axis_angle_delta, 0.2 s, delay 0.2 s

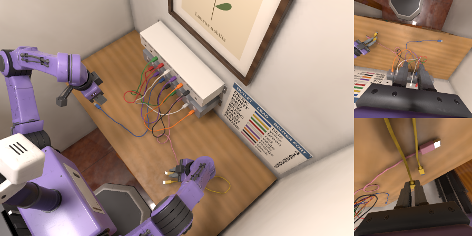R 435 -113 67, -42 42 -80, -70 -71 -1, 14. L 355 199 422, 17 0 -99, 0 100 0, 27. Base. Camera 290 -302 1220, 26 31 -91, 78 -63 1

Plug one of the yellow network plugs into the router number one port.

right position: -2.2 6.3 5.7; rotation: 0.04 0.05 -1.00 16.0; gripper: 0.0
left position: 0.0 0.0 0.0; rotation: -0.78 -0.62 0.03 0.1
